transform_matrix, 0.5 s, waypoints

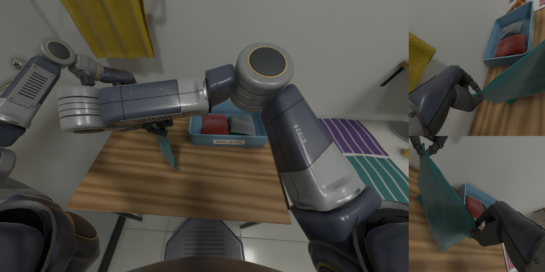R 403 144 264, 6 -11 -99, 91 -41 10, 0, tips 16 39 124, 17 56 125, 6 45 63, -10 43 56, -22 42 51. L 586 296 266, 12 -3 -99, -63 77 -10, 0, tips 15 -38 123, 16 -54 124, 7 -45 63, -10 -43 56, -22 -41 51. Base. Head 0 52. Camera 109 2 615, 61 0 -79, 0 -100 0
right matrix: 0.415 0.908 0.057 0.403 0.907 -0.408 -0.108 0.144 -0.075 0.096 -0.993 0.264; gripper: 0.000; thumb: 0.016 0.039 0.124; index: 0.017 0.056 0.125; middle: 0.006 0.045 0.063; ring: -0.010 0.043 0.056; little: -0.022 0.042 0.051
left matrix: -0.770 -0.628 0.118 0.586 -0.634 0.773 -0.027 0.296 -0.075 -0.096 -0.993 0.266; gripper: 0.000; thumb: 0.015 -0.038 0.123; index: 0.016 -0.054 0.124; middle: 0.007 -0.045 0.063; ring: -0.010 -0.043 0.056; little: -0.022 -0.041 0.051
base: 0.000 0.000 0.000
head: 0.000 0.908

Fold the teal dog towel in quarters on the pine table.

right matrix: 0.413 0.910 0.033 0.378 0.908 -0.409 -0.092 0.175 -0.070 0.068 -0.995 0.246; thumb: 0.016 0.051 0.120; index: 0.019 0.044 0.121; ring: -0.010 0.044 0.056; little: -0.021 0.041 0.052
left matrix: -0.771 -0.629 0.100 0.561 -0.632 0.775 -0.005 0.326 -0.074 -0.067 -0.995 0.247; thumb: 0.016 -0.047 0.120; index: 0.018 -0.046 0.121; middle: 0.007 -0.044 0.063; little: -0.021 -0.041 0.051
